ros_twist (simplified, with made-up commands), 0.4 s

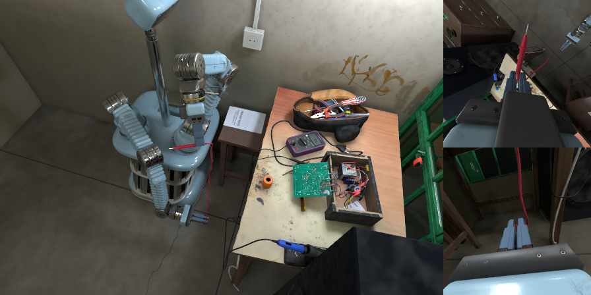R 363 357 335, -9 99 -9, 100 9 0, 8. L 377 347 1021, 49 29 -82, -75 -33 -57, 8. Camera 864 540 1729, -56 -14 -82, -29 96 4

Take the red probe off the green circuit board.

right_twist: {linear: {x: 0.001, y: 0.001, z: -0.002}, angular: {x: -0.01, y: -0.02, z: 0.00}}
right_gripper: {position: 0.031}
left_twist: {linear: {x: 0.000, y: 0.000, z: 0.000}, angular: {x: 0.00, y: 0.00, z: 0.00}}
left_gripper: {position: 0.000}
